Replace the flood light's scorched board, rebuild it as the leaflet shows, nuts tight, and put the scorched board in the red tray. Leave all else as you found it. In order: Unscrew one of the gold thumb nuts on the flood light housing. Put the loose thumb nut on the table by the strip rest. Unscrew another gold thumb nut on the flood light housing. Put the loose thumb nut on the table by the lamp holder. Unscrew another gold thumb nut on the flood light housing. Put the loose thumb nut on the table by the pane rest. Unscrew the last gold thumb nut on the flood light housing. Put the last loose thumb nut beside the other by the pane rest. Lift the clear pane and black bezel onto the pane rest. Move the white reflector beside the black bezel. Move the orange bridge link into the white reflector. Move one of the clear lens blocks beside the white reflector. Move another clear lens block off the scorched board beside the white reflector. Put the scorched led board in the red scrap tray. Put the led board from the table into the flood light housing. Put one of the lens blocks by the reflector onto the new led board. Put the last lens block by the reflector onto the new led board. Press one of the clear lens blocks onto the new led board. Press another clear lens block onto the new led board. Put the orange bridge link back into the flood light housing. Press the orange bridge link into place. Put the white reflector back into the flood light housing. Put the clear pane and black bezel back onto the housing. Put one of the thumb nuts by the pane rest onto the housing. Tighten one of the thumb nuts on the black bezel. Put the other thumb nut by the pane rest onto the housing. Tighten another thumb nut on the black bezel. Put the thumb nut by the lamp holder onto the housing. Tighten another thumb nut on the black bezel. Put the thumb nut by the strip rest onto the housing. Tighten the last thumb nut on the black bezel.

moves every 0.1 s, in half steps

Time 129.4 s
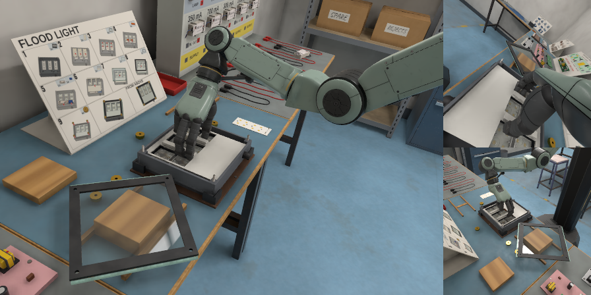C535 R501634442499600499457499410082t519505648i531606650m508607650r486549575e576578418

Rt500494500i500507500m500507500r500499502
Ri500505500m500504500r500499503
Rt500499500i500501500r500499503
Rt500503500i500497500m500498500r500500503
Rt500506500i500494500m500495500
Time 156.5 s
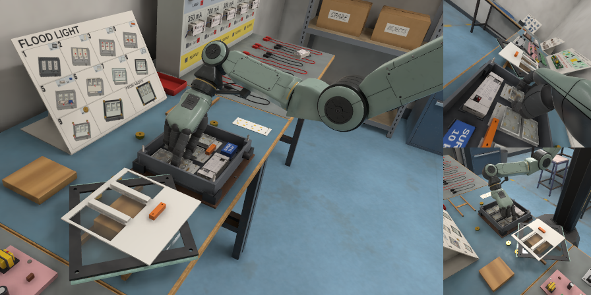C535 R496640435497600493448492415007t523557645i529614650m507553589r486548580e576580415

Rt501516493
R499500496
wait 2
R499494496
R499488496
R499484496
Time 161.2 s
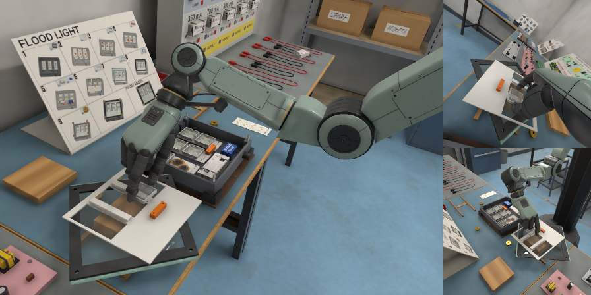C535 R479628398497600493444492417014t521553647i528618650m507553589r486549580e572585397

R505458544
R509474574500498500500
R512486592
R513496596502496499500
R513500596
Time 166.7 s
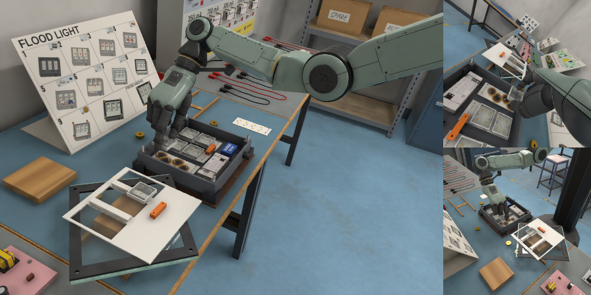C535 R484628441496600495448494415008t526557645i528615650m507553589r486549580e566568421

Rt499513494
R500500500
hold
R499496496
R491484482
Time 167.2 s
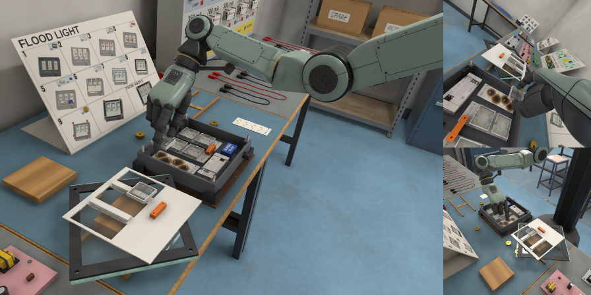C535 R484627440497600494448493415006t523559644i528616650m507553589r486549580e566568421

R482472463
R472478439502498499500
R464494417
R459500407502498499500
R458500410502496501500
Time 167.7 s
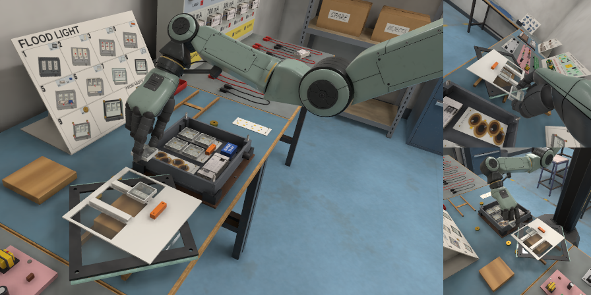C535 R475623420497600496449495414006t523559644i528617650m507553589r486549580e563571411

R458500412502496501500
R461504415
R471518435501498502500
R481536459
R491536480
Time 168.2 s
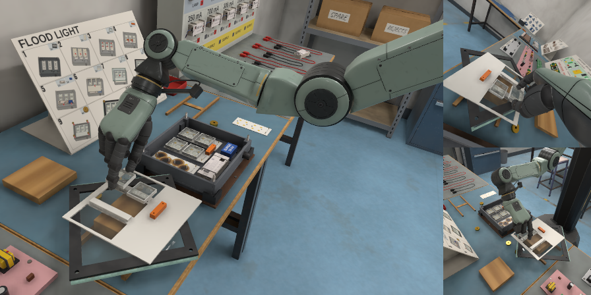C535 R466629403497600498451496413006t523559644i528617650m507553589r486549580e558571402

R498526494
R502514499
R502504501500500500500
hold
R500500500
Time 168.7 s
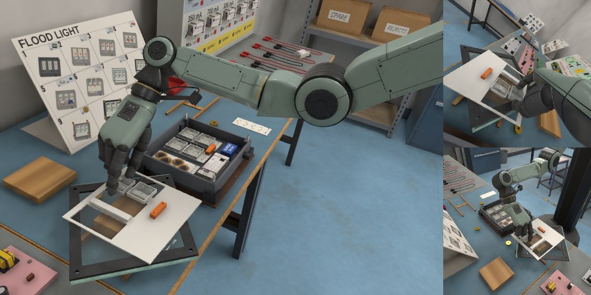C535 R466631402497600497451496413006t523559644i528617650m507553589r486549580e558571401

Rt497488504i500502500
R500500500t495481506
Rt494478506
R501500502t498494502
Rt501508498i499500500
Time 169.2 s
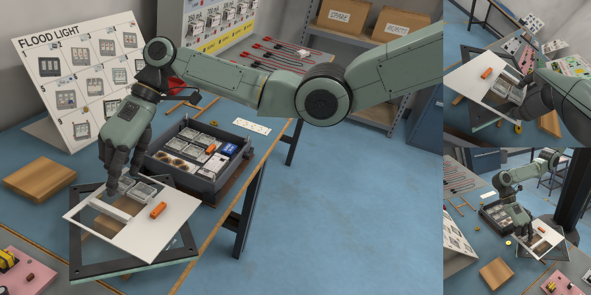C535 R466631403497600497451496413026t518541650i528618650m507553589r486549580e558571401

Rt502511497
Rt502508498
Rt501505498
Rt501504498
hold
hold
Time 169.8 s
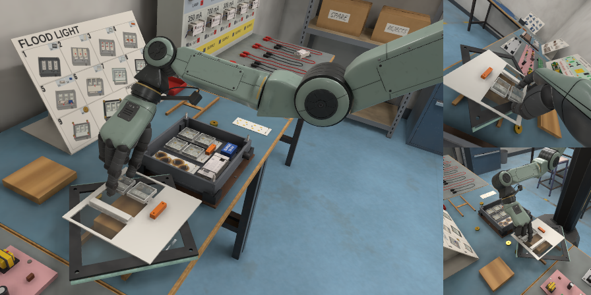C535 R466631403497600497451496413013t521553646i527618650m507553589r486549580e558571401

hold
R500482500
R499466498
R499466498
R500474500
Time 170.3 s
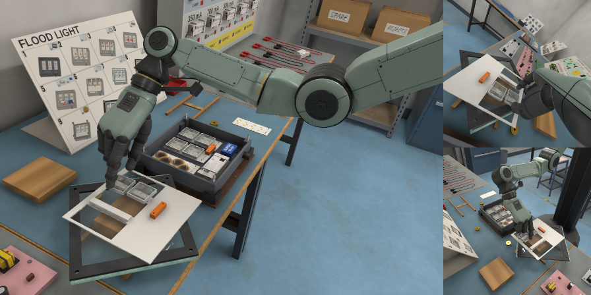C535 R466625402497600498451496413013t521554646i527618650m507553589r486549580e558571401

R500484500
hold
hold
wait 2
Rt500493503i500501500m500500505
Rt499473506i501503500m499506526
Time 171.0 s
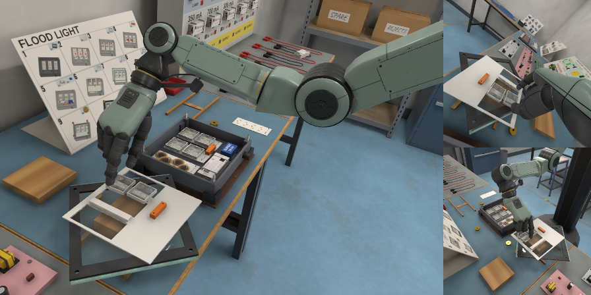C535 R466624402497600497451496413018t521549648i528619650m507553593r486549580e558571401

Rt498451504i503505499m499533551
Rt499445498i503505499m501562550
Rt500460496m502562529
Rm501536506
Rm500516500
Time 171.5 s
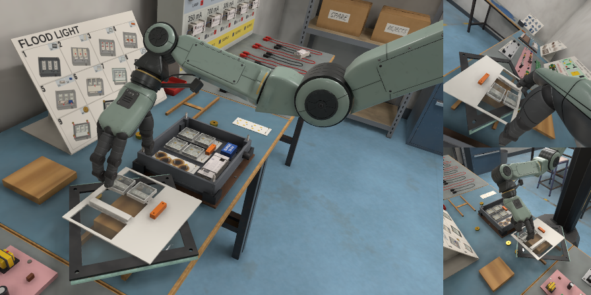C535 R466624402497600497451496413115t520488648i531625649m508621649r486549580e558571401

Rm500506500
hold
hold
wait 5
R506496507500522500500t500508501i500494501m500497500
R512492515500544500500t500511501i500490501m500493500
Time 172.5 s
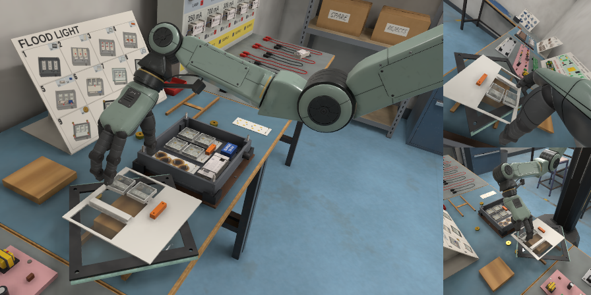C535 R467624403497600498442496419111t520492648i531621650m508624650r486549580e560573401

R517494518499556498500t500513501i500489501m500491500
R518496520499560498500t500511500i500490500m500490500
R517500518499560498500t500511500i500490500m500490500
R517502518501560498500t500510500i500490500m500489500
R517502518501562498500t500510500i500490500m500489500
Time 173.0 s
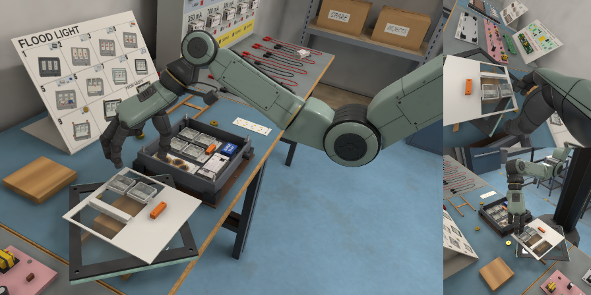C535 R472623409498600499407498464076t520510649i531603650m508607650r486549580e575587395

R518500520502562499500t500511500i500489500m500489500
R518500520502560499500t500510500i500489500m500490500
R518500520501560498500t500510500i500489500m500490500
R516500521501562498500t500509500i500490500m500489500
R515502519501562498500t500507500i500494500m500489500
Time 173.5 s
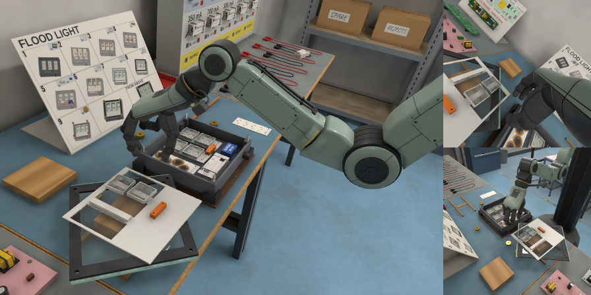C535 R477623415499600500402499522043t520525649i531586650m508589650r486549580e585594388

R517502518501562498500t500502500i500496500m500495500
R517502518501562498500t500498500i500499500m501500500
R515500519501560498500t500506499i500495499m500497499r500500499
R515500519503560497500t500501500i500500499m500498500r500499500
R515500519503562495500t500503500i500499500r500499500
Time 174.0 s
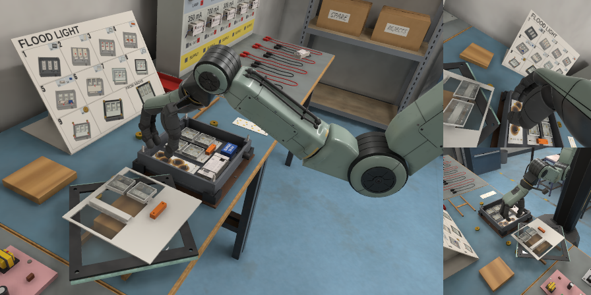C535 R482623420500600500431500573035t520529648i531582649m508584650r487548579e585595383

R515500517503562495500t500499500i500502500r500500501
R515500519503560495500
R516500521501560498500i500501500
R518500520501562498500
R517500518503562495500
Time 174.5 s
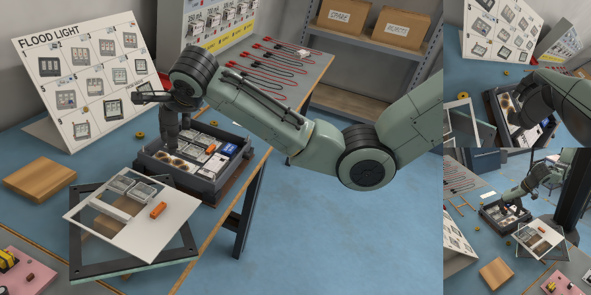C535 R487623426502600500483500599036t520529648i531584650m508584650r486548580e577591382

R515500519502562493500
R515500519501562496500
R518500520501562496500
R518504520501558496500
R512518515501546496500
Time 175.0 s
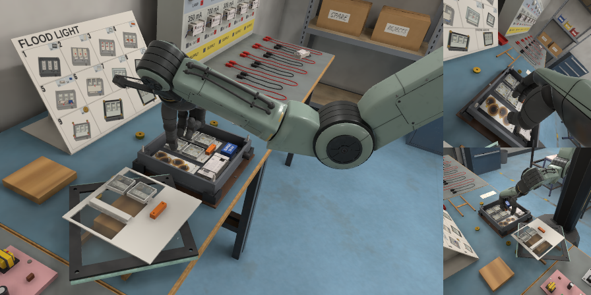C535 R491624431504600500539498592036t520528648i531584650m508584650r486548580e565582385

R508532508499530498500
R503524503499514498500
R502508501
R501500502
R501500502500500500500
